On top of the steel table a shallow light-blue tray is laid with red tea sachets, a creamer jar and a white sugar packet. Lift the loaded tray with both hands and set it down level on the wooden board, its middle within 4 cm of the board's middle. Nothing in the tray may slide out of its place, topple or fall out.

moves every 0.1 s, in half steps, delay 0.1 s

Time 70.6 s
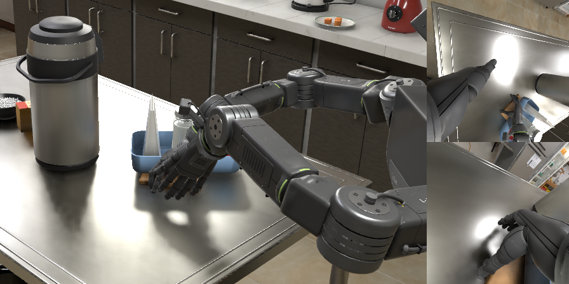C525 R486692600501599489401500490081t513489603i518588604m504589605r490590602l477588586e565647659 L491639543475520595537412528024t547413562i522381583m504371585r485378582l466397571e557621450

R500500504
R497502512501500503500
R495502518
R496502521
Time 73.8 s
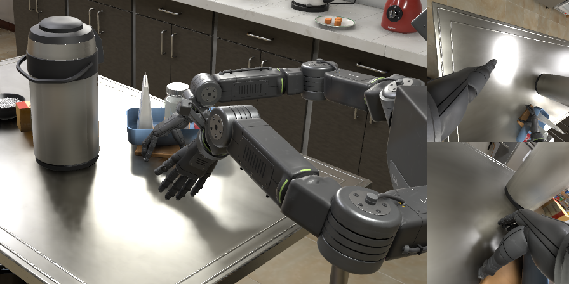C525 R477692643501599489401499487081t511490603i518588604m504590605r490589602l477588586e573644665 L491639543475520595537412528024t547413562i522381583m504371585r485378582l466397571e557621450

R489498572t496502500r499501500
R491498558
R494498546t500501499
R496498533
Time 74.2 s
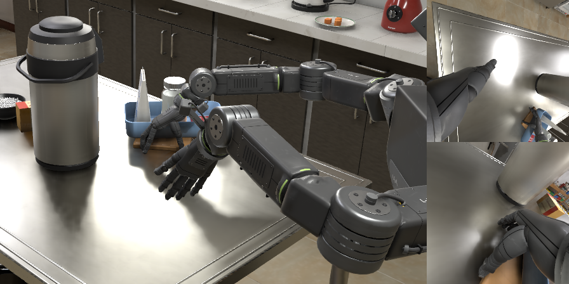C525 R475692653501599489401499485081t511491603i518588604m504590605r490590602l477588586e572644664 L491639543475520595537412528024t547413562i522381583m504371585r485378582l466397571e557621450

R499498521t498500499
R500498512502500501500t499500500r498500500
Rt500501500
R502498504t497502500
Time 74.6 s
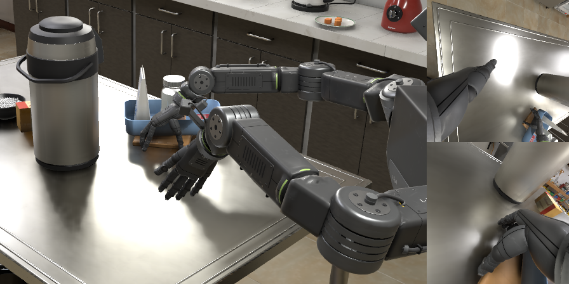C525 R474692656501599489401499485081t514492603i518588604m504590605r491590602l477588586e571644664 L491639543475520595537412528024t547413562i522381583m504371585r485378582l466397571e557621450

Rt498501500r497500500
Rt496501500
Rt498500500
Rt497500500r496500500
